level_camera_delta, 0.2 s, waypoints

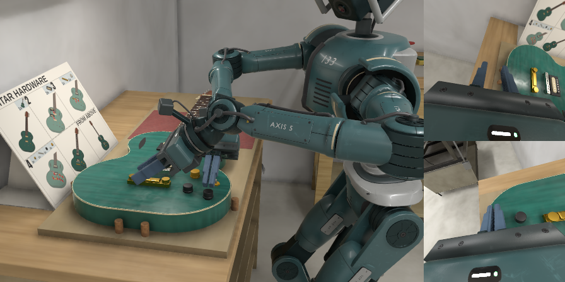R -4 505 951, -15 57 -81, -98 0 19, 4. L -133 418 820, -79 61 12, 15 0 99, 31. Base. Camera 616, 0 39 92, 100 -1 0

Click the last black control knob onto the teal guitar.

R500503500500500500503 L500500500 B500500500
